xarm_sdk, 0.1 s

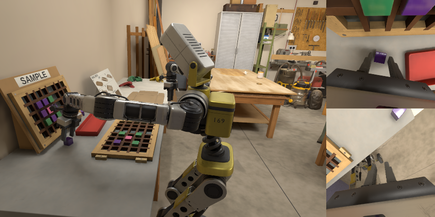R 249 -331 131, -1 0 -100, -22 -97 0, 23. L 639 187 44, 26 -1 -97, -5 -100 0, 43. Base. Camera -40 919 536, 24 -91 -35, -96 -27 3
right.set_servo_cartesian([248.9, -330.9, 131.4, -179.9, 0.6, -12.8])
right.set_gripper_position(178)
left.set_servo_cartesian([639.0, 186.9, 44.2, -179.8, -14.9, -3.0])
left.set_gripper_position(331)
base.move(0.0, 0.0, 0.0)

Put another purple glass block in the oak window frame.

right.set_servo_cartesian([248.8, -330.8, 131.5, -179.9, 0.6, -12.8])
left.set_servo_cartesian([639.0, 186.9, 35.2, -179.7, -14.9, -2.8])
